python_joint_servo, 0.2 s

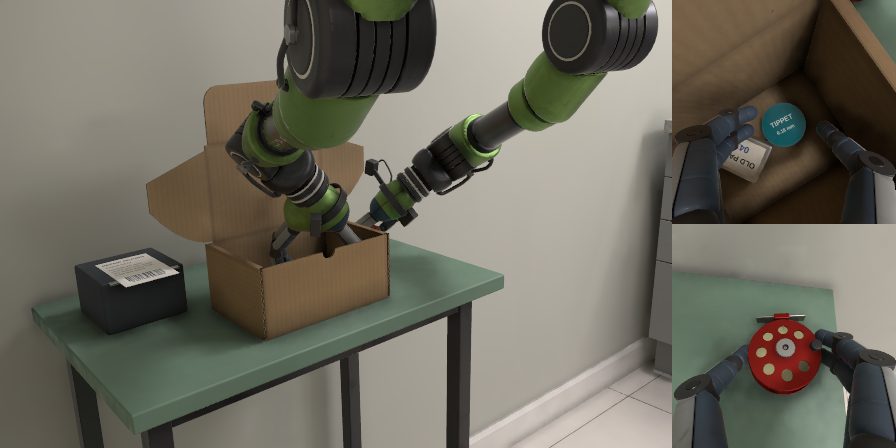R joints 21 9 54 64 -56 13, 604 -306 25, 74 -8 -67, 0 -99 12, 67, tips 0 -43 146, 12 41 147, -12 41 147. L joints -26 14 60 44 -72 46, 509 -86 44, 35 -26 -90, -73 -68 -8, 67, tips 0 45 146, 12 -37 146, -12 -41 147. Torso joints 776. Base. Camera -166 586 387, 66 -70 -28, -74 -67 -4
right.servo_j([0.368, 0.154, 0.941, 1.109, -0.982, 0.229])
right.gripper.move(0.067)
right.move_thumb(0.000, -0.043, 0.146)
right.move_index(0.012, 0.041, 0.147)
right.move_middle(-0.012, 0.041, 0.147)
left.servo_j([-0.462, 0.248, 1.040, 0.770, -1.254, 0.796])
left.gripper.move(0.067)
left.move_thumb(0.000, 0.045, 0.146)
left.move_index(0.012, -0.037, 0.146)
left.move_middle(-0.012, -0.041, 0.147)
torso.move(0.776)
base.move(0.000, 0.000, 0.000)

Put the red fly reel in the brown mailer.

right.servo_j([0.367, 0.142, 0.971, 1.095, -0.990, 0.251])
right.gripper.move(0.052)
right.move_thumb(0.000, -0.034, 0.145)
right.move_index(0.012, 0.034, 0.146)
right.move_middle(-0.012, 0.036, 0.146)
left.servo_j([-0.408, 0.163, 1.262, 0.752, -1.372, 0.835])
left.gripper.move(0.064)
left.move_thumb(0.000, 0.041, 0.146)
left.move_index(0.012, -0.040, 0.146)
left.move_middle(-0.012, -0.040, 0.147)
